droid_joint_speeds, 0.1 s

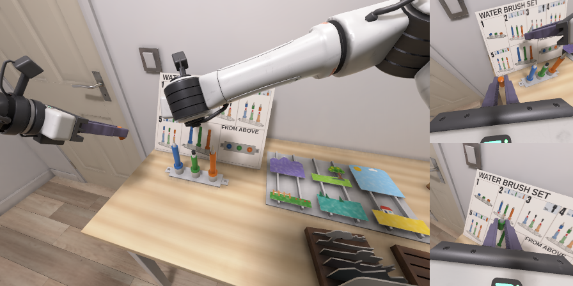R joints 122 14 -115 103 -126 73 104, 621 -45 1041, 86 -8 -50, -9 -100 0, 19. L joints 124 60 -117 111 -83 37 13, 570 168 1024, 60 -49 -64, -63 -77 0, 16. Torso joints 289. Base. Head -12 38. Camera 154 -18 1270, 77 -16 -62, -21 -98 0

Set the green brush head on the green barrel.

[0.14, -0.10, 0.04, 0.70, 0.05, 0.44, 0.61, 0.90, -0.41, 0.10, 0.25, 0.06, 0.84, -0.01, -1.43, 1.00, -0.006, 0.000, 0.000, 0.00, 0.00, 0.00]
